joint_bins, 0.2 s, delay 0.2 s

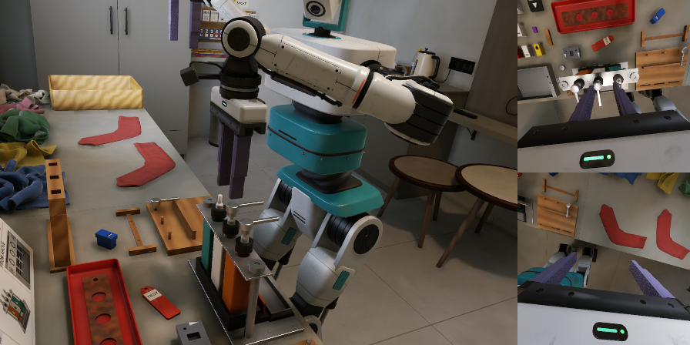R joints 149 56 -108 105 131 -112 52, 330 -282 1195, 0 0 -100, 0 -100 0, 128. L joints 98 51 -80 95 -84 105 -141, 477 282 1023, 1 0 -100, -10 -100 0, 44. Torso joints 343. Base. Camera 844 889 1362, -53 -75 -40, -84 53 10

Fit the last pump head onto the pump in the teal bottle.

128 128 128 128 128 128 128 255 130 101 123 122 131 121 149 87 128 128 128 128
